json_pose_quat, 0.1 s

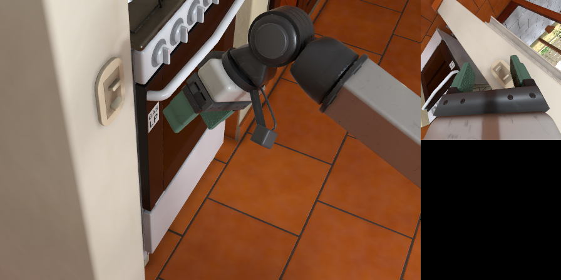R 1029 -142 1037, 52 32 -79, 31 79 52, 70. Camera 763 423 1693, 25 -61 -75, -90 -43 5
{"arm": {"position": [1.029, -0.142, 1.037], "rotation": [0.226, 0.227, 0.920, 0.228], "gripper": 0.070}}

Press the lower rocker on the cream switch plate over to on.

{"arm": {"position": [1.045, -0.143, 1.031], "rotation": [0.274, 0.273, 0.880, 0.275]}}
